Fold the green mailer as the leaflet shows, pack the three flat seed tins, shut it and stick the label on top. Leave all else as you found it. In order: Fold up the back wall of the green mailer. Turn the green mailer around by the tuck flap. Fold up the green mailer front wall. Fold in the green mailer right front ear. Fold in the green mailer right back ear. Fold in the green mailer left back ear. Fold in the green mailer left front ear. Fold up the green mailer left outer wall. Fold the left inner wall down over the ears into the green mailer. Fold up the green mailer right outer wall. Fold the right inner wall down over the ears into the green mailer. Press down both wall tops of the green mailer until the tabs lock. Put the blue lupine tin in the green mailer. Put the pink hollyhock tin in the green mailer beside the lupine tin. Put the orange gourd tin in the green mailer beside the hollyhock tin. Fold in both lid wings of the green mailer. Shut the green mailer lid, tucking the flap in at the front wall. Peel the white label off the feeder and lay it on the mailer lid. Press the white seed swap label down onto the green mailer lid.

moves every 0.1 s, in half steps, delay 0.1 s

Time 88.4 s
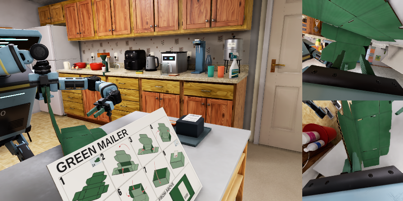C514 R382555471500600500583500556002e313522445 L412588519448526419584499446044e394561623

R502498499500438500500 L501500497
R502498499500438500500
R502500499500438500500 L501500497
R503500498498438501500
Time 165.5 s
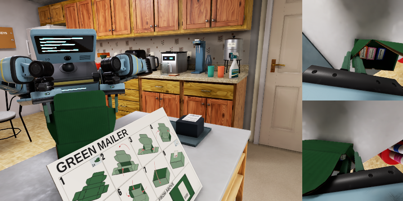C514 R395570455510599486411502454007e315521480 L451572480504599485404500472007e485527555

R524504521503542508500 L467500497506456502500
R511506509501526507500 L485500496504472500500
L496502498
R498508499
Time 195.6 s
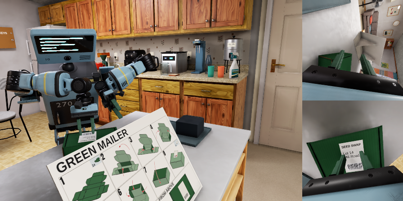C514 R424591467504599488404500471042e345533485 L463578495551545427500415448050e496527574

R497534507 L588472497498518499500e559562621
R500528500 L555482498499512497500e529538574
R500506500 L518494499
R498486499
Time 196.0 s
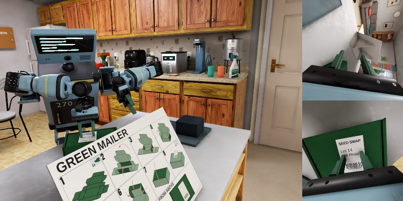C514 R423596468504599488404500471042e345535484 L475574494544544422494415448050e504535591

R498470506e499476506
R492474540
R483494571
R484520552
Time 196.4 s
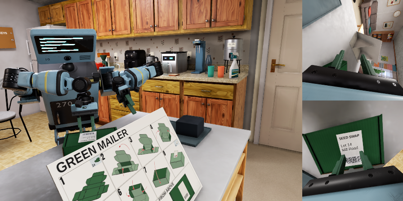C514 R421592476504599488404500471042e343530484 L475574494544544422494415448050e504535591

R492536518
R499530502
hold
hold
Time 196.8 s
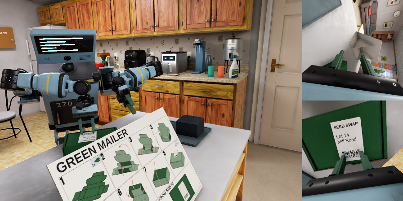C514 R420596478504599488404500471042e342531484 L475574494544544422494415448050e504535591

R499470497
R495434496
R478420491
R455430483498500499518
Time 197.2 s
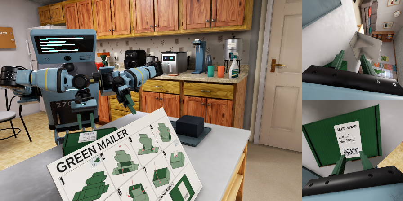C514 R418585478504599488404500471042e339526484 L475574494544544422494415448050e504535591

R439446474e438462493 L500500500
R428458469497500501500e428470491
R426462469496500500500e424480489
R426464469496500498500e423484491
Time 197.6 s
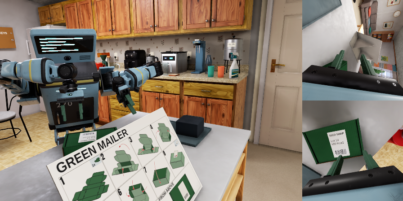C514 R404575471505599485404500471060e324520482 L475574494544544422494415448050e504535591

R425464468
R429466472497500501500
R457480484
R487492494
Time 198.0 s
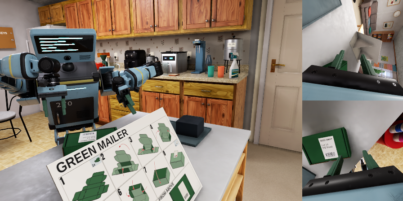C514 R390568466505598483404500471060e311518481 L475574494544544422494415448050e504535591

R501500498500500500500
hold
hold
hold
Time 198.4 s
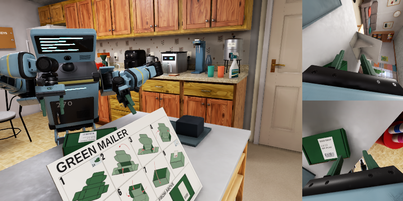C514 R390568466505598483404500471060e310518481 L475574494544544422494415448050e504535591

hold
hold
hold
hold
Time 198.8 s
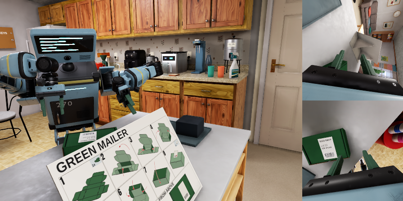C514 R390568466505598483404500471060e311518481 L475574494544544422494415448050e504535591

hold
hold
hold
hold
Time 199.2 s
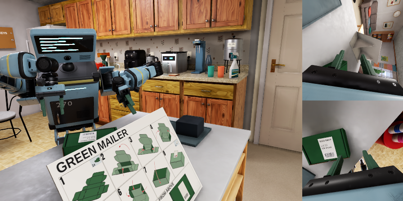C514 R390568466505598483404500471060e311518481 L475574494544544422494415448050e504535591

done
